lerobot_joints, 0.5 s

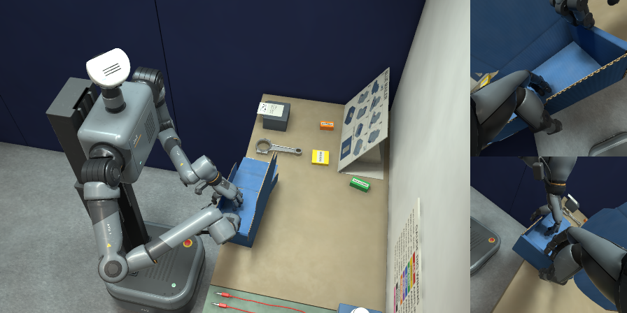R joints 14 50 -27 119 80 -74 -48, 446 -144 896, 1 2 -100, -1 100 2, 31, tips 17 23 123, 26 72 125, 6 68 125, -15 71 121. L joints -4 13 -51 115 -18 -84 52, 393 24 824, -13 0 -99, -99 -2 13, 68, tips 17 -5 123, 27 -87 125, 6 -91 124, -16 -89 121. Torso joints 706. Base. Camera 709 -997 2406, -16 62 -77, 97 23 -2
{"right_j1.pos": 14.4, "right_j2.pos": 50.4, "right_j3.pos": -26.6, "right_j4.pos": 119.0, "right_j5.pos": 80.1, "right_j6.pos": -74.2, "right_j7.pos": -48.2, "right_grip.pos": 32, "right_thumb_x.pos": 17.3, "right_thumb_y.pos": 22.7, "right_thumb_z.pos": 123.4, "right_index_x.pos": 25.8, "right_index_y.pos": 72.1, "right_index_z.pos": 124.8, "right_middle_x.pos": 5.6, "right_middle_y.pos": 68.4, "right_middle_z.pos": 124.6, "right_ring_x.pos": -14.8, "right_ring_y.pos": 71.2, "right_ring_z.pos": 120.8, "left_j1.pos": -4.0, "left_j2.pos": 13.2, "left_j3.pos": -51.4, "left_j4.pos": 115.1, "left_j5.pos": -17.8, "left_j6.pos": -84.3, "left_j7.pos": 51.9, "left_grip.pos": 71, "left_thumb_x.pos": 16.7, "left_thumb_y.pos": -4.8, "left_thumb_z.pos": 123.4, "left_index_x.pos": 27.2, "left_index_y.pos": -87.2, "left_index_z.pos": 124.9, "left_middle_x.pos": 5.6, "left_middle_y.pos": -91.5, "left_middle_z.pos": 124.2, "left_ring_x.pos": -16.4, "left_ring_y.pos": -89.0, "left_ring_z.pos": 120.9, "t1.pos": 706.4, "forward.pos": 0.0, "left.pos": 0.0, "turn_left.pos": 0.0}

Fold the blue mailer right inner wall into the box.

{"right_j1.pos": 15.2, "right_j2.pos": 50.5, "right_j3.pos": -27.1, "right_j4.pos": 118.6, "right_j5.pos": 79.7, "right_j6.pos": -75.0, "right_j7.pos": -47.2, "right_grip.pos": 39, "right_thumb_x.pos": 17.1, "right_thumb_y.pos": 22.4, "right_thumb_z.pos": 123.6, "right_index_x.pos": 25.4, "right_index_y.pos": 67.2, "right_index_z.pos": 123.9, "right_middle_x.pos": 5.6, "right_middle_y.pos": 84.5, "right_middle_z.pos": 128.5, "right_ring_x.pos": -15.2, "right_ring_y.pos": 71.1, "right_ring_z.pos": 120.8, "left_j1.pos": -1.4, "left_j2.pos": 11.8, "left_j3.pos": -49.3, "left_j4.pos": 124.6, "left_j5.pos": -14.5, "left_j6.pos": -96.1, "left_j7.pos": 46.6, "left_grip.pos": 70, "left_thumb_x.pos": 16.8, "left_thumb_y.pos": -5.2, "left_thumb_z.pos": 123.4, "left_index_x.pos": 27.2, "left_index_y.pos": -88.2, "left_index_z.pos": 124.9, "left_middle_x.pos": 5.6, "left_middle_y.pos": -88.1, "left_middle_z.pos": 125.2, "left_ring_x.pos": -16.7, "left_ring_y.pos": -89.1, "left_ring_z.pos": 120.9, "t1.pos": 705.5, "forward.pos": 0.0, "left.pos": 0.0, "turn_left.pos": 0.0}
